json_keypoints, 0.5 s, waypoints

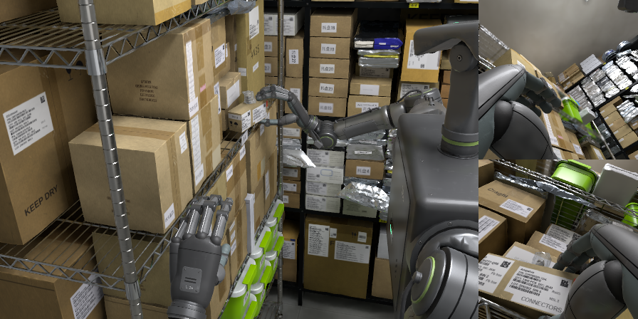R 510 -687 1238, 98 21 -1, 1 1 100, 62, tips 18 13 148, 25 93 150, 4 93 149, -15 94 144, -33 89 130. L 456 66 1287, -7 -100 -1, 3 0 -100, 86, tips 18 -3 148, 24 -107 150, 5 -107 149, -14 -108 145, -33 -108 129. Camera 253 832 1821, 19 -87 -44, -98 -20 -3
{"right": {"points": [392.6, -712.5, 1239.9, 509.4, -687.7, 1197.3, 510.3, -686.6, 1279.4], "thumb": [17.9, 13.0, 148.0], "index": [24.5, 92.8, 149.5], "middle": [4.4, 93.2, 149.2], "ring": [-15.2, 93.7, 144.3], "little": [-33.0, 89.0, 129.9]}, "left": {"points": [464.7, 186.0, 1287.8, 457.8, 66.5, 1234.0, 454.7, 66.0, 1340.1], "thumb": [18.0, -3.3, 148.2], "index": [24.5, -107.2, 149.8], "middle": [4.7, -107.2, 149.3], "ring": [-14.4, -107.7, 144.5], "little": [-32.7, -108.4, 129.2]}}

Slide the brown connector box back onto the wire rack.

{"right": {"points": [396.6, -713.0, 1239.0, 513.6, -688.5, 1203.9, 514.3, -687.7, 1271.2], "thumb": [19.1, 32.0, 146.0], "index": [24.2, 83.7, 148.5], "middle": [4.6, 86.9, 148.0], "ring": [-15.1, 92.2, 143.9], "little": [-32.9, 88.9, 129.9]}, "left": {"points": [464.4, 186.1, 1287.8, 457.5, 66.6, 1233.8, 454.4, 66.2, 1340.5], "thumb": [18.1, -3.4, 148.2], "index": [24.4, -107.4, 149.8], "middle": [4.8, -107.4, 149.3], "ring": [-14.3, -107.9, 144.5], "little": [-32.9, -110.0, 128.9]}}
